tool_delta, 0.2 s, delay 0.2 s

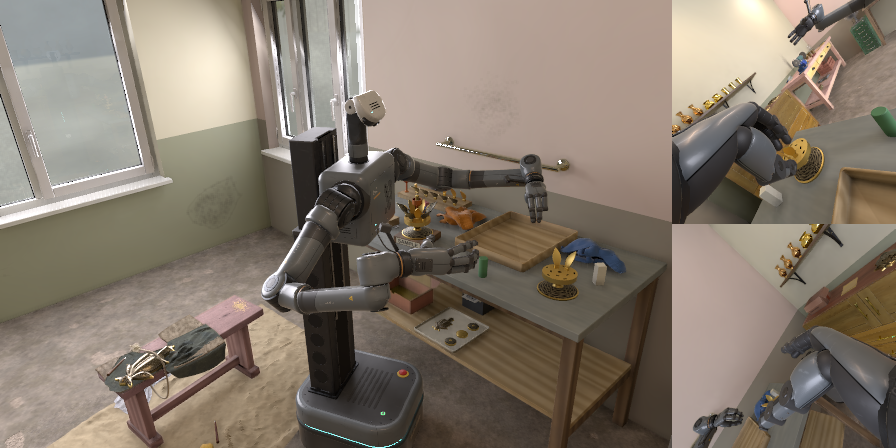R 246 567 1111, 60 6 80, 80 2 -60, 96, tips 17 -10 123, 28 100 125, 6 105 125, -18 104 121. L 638 743 1608, 0 90 -43, 20 42 89, 24, tips 17 -26 123, 25 -67 124, 6 -67 124, -13 -40 67. Base. Camera 933, -3 41 91, 100 7 0

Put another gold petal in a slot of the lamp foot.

R500500500t500499499i500504498r500500500 L552588442477504520499t500500500i500500500m500500500r500500500 B500500500
